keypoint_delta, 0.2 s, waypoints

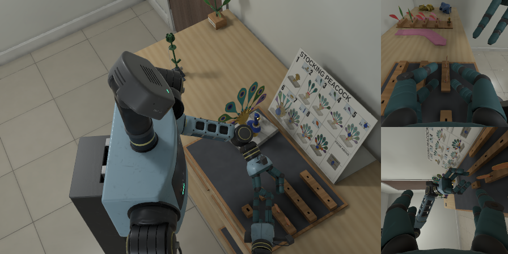R 32 1454 789, 13 20 97, 4 98 -21, 112, tips 19 -66 131, 19 66 131, -19 66 131, -19 -66 131. L 72 1549 900, 42 50 -75, -87 0 -49, 24, tips 19 20 131, 19 -20 131, -19 -20 131, -19 20 131. Base. Camera 1669, -11 78 61, 99 14 0

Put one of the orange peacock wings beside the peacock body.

R500500500i500500500m500500500r500500500 L511536470497499498505499502t500501500i500500500m500500500r500499500 B500500500
